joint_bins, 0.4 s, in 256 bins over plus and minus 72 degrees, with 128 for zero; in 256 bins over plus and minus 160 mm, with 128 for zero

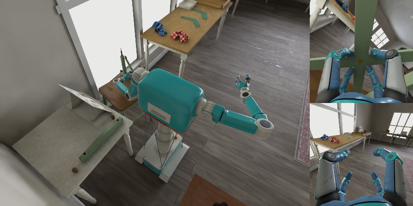R joints 10 95 -17 124 148 12 71, 510 -357 354, 90 43 -7, 30 -72 -62, 73, tips 0 -43 123, 43 0 123, 0 43 123, -43 0 123. L joints -1 16 72 67 -82 86 -99, 303 618 36, 98 -22 -1, 1 0 100, 59, tips 0 37 122, 30 0 122, 0 -36 122, -23 0 125. Torso joints 405. Base. Camera -706 -376 1302, 51 36 -78, 58 -81 1

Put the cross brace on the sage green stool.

181 121 76 123 96 97 130 147 128 128 128 128 128 128 128 128 128 128 128 128 125 128 130 133 130 130 132 165 128 139 129 139 128 129 128 117 129 110 128 127 129 128 128 128
